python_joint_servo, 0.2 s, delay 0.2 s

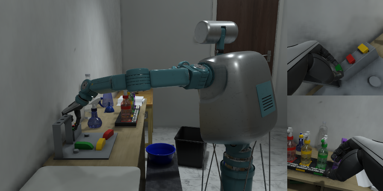R joints 68 32 -41 105 73 -55 27, 578 -28 950, -4 64 -77, 81 47 35, 32, tips 15 24 124, 21 70 125, 4 71 125. L joints 125 80 -123 78 67 -52 53, 545 640 825, 0 0 -100, -73 -69 0, 8, tips 15 -32 124, 16 -63 125, 6 -45 63. Torso joints 170. Base. Camera -521 1212 1225, 69 -69 -21, -71 -71 -2
right.servo_j([1.186, 0.566, -0.709, 1.835, 1.272, -0.964, 0.467])
right.gripper.move(0.032)
right.move_thumb(0.015, 0.024, 0.124)
right.move_index(0.021, 0.070, 0.125)
right.move_middle(0.004, 0.071, 0.125)
left.servo_j([2.177, 1.401, -2.140, 1.364, 1.166, -0.900, 0.923])
left.gripper.move(0.008)
left.move_thumb(0.015, -0.032, 0.124)
left.move_index(0.016, -0.063, 0.125)
left.move_middle(0.006, -0.045, 0.063)
torso.move(0.170)
base.move(0.000, 0.000, 0.000)

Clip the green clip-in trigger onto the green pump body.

right.move_thumb(0.015, 0.023, 0.124)
left.servo_j([2.240, 1.418, -2.077, 1.378, 1.179, -1.011, 0.857])
left.gripper.move(0.000)
left.move_thumb(0.016, -0.045, 0.120)
left.move_index(0.017, -0.050, 0.121)
